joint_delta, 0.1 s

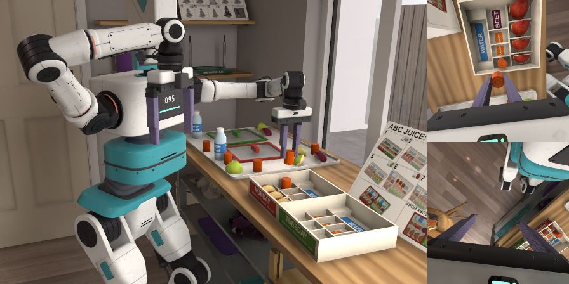R joints 146 48 -108 116 -46 98 -115, 316 -197 1098, 0 0 -100, 0 100 0, 128. L joints 82 56 -68 105 -90 107 11, 442 288 928, -1 1 -100, -61 -79 0, 34. Torso joints 296. Base. Camera 983 -1017 1394, -53 80 -29, 84 55 0

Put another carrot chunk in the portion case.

R498502499505497496501500 L511414463438475471514497 T503 B500500500
